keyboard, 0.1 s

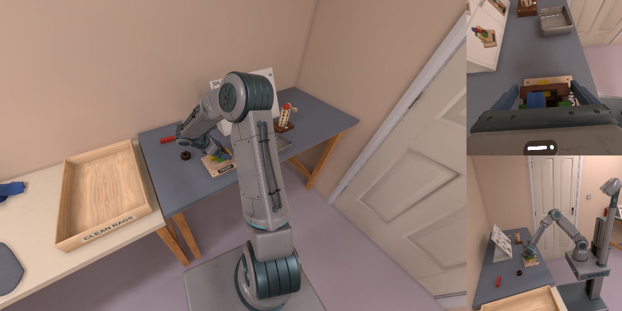R -47 565 597, 61 71 37, 51 0 -86, 107. Base. Camera 635, 0 71 70, 100 0 0

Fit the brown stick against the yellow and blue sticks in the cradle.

> d1
